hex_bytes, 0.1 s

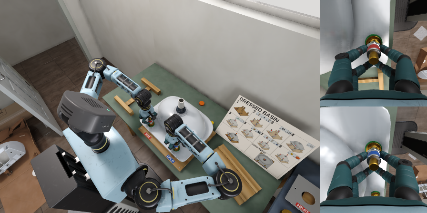R 15 855 360, 0 100 0, -75 0 -66, 22, tips 18 -18 131, 19 19 131, -19 7 127, -19 -6 127. L -134 857 524, 0 100 0, -81 0 -58, 21, tips 19 19 131, 19 -19 131, -19 -6 127, -19 7 127. Base. Camera 1013, -6 81 58, 100 7 0

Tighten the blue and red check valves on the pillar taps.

8097D4805802802AA0F137FD7F280780080D8078008148098007F18098077CE8007FC805AC4F0E8008008008007F38078007EF805800812805800800800
